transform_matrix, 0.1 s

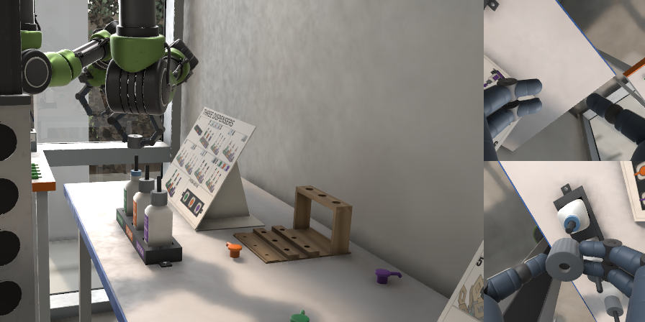R 294 94 212, -10 12 -99, 71 -68 -15, 29, tips 0 -23 129, 12 23 131, -12 23 131. L 367 386 241, 0 0 -100, -34 94 0, 45, tips 0 32 130, 12 -31 131, -12 -31 131. Base. Camera -479 -1051 464, 69 69 -20, 71 -70 5
right matrix: 0.692 0.715 -0.099 0.294 0.721 -0.683 0.116 0.094 0.016 -0.152 -0.988 0.212; gripper: 0.029; thumb: 0.000 -0.023 0.129; index: 0.012 0.023 0.131; middle: -0.012 0.023 0.131
left matrix: -0.940 -0.340 -0.003 0.367 -0.340 0.940 -0.004 0.386 0.004 -0.003 -1.000 0.241; gripper: 0.045; thumb: 0.000 0.032 0.130; index: 0.012 -0.031 0.131; middle: -0.012 -0.031 0.131
base: 0.000 0.000 0.000

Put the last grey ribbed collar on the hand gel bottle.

right matrix: 0.692 0.715 -0.092 0.298 0.721 -0.685 0.104 0.096 0.011 -0.138 -0.990 0.207; gripper: 0.014; thumb: 0.000 -0.014 0.126; index: 0.012 0.014 0.127; middle: -0.012 0.014 0.126
left matrix: -0.940 -0.340 -0.002 0.367 -0.340 0.940 -0.004 0.386 0.004 -0.003 -1.000 0.241; thumb: 0.000 0.032 0.129; index: 0.012 -0.031 0.130; middle: -0.012 -0.031 0.130
